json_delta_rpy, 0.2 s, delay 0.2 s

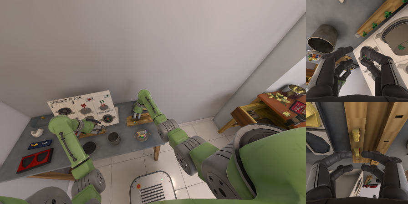R 605 33 32, 0 42 -91, -100 1 0, 19, tips 19 -18 130, 18 17 131, -18 17 131, -18 -17 130. L 511 275 121, 32 -32 -89, 76 65 4, 19, tips 18 18 146, 18 -17 146, -18 -18 146, -18 18 146. Base. Camera 109 -16 783, 62 -15 -77, -23 -97 0

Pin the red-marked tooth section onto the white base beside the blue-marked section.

{}
